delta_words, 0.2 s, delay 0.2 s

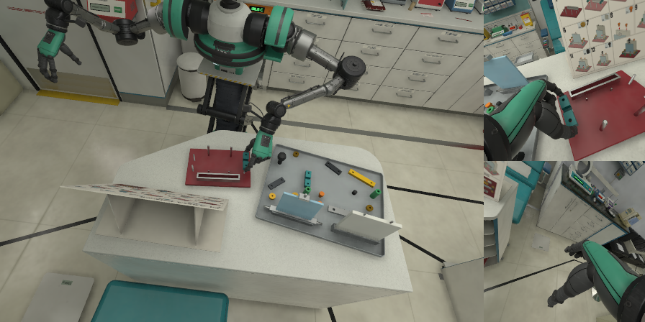R -608 647 803, 0 100 1, -45 1 -89, 96, tips 15 -12 123, 21 106 124, 4 106 125, -13 107 122, -28 104 102. L 81 798 535, -38 92 -1, 0 1 100, 46, tips 15 -5 124, 15 -87 125, 6 -45 63, -10 -43 56, -22 -42 51. Base. Camera 868, 7 83 55, 100 -8 0

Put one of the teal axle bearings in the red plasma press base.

R right 0t500500500 L down 3 close 15t500490500i500510500m500500500r500500500l500500500 B500500500
